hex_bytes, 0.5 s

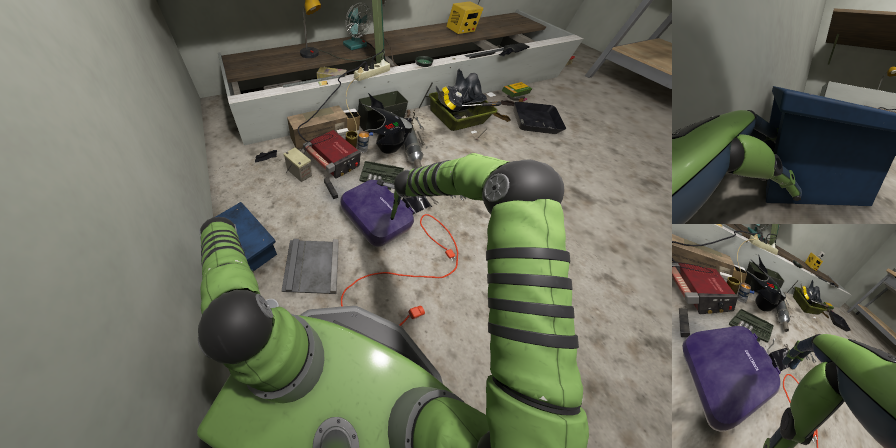R 246 781 635, 0 100 0, 42 0 91, 118, tips 15 -28 141, 23 110 144, 6 110 144. L -415 1087 499, 25 62 74, 77 33 -54, 22, tips 17 -18 148, 25 -56 145, 7 -55 145. Camera 1129, 0 82 57, 100 0 0

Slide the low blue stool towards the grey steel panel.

93968194673B84F4AD41C8028EF8277FF6FE8007FF7017FF8018037FC7F07FB7FDC637E5A1882E8636848B881272F85E
